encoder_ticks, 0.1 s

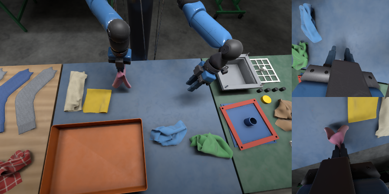R joints -29 -7 109 -5 -105 27, 357 -87 150, 1 -9 -100, 1 -100 9, 6. L joints 21 -3 101 23 -94 -111, 437 262 141, 19 -34 -92, -98 1 -21, 30. Torso joints 840. Base. Camera 738 10 704, -39 5 -92, 0 100 6
1723,1973,3289,1990,857,2353,6,2291,2012,3197,2311,976,781,30,840,0,0,2048

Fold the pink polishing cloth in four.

1742,1938,3320,1969,850,2328,6,2291,2013,3197,2310,976,781,30,840,0,0,2048
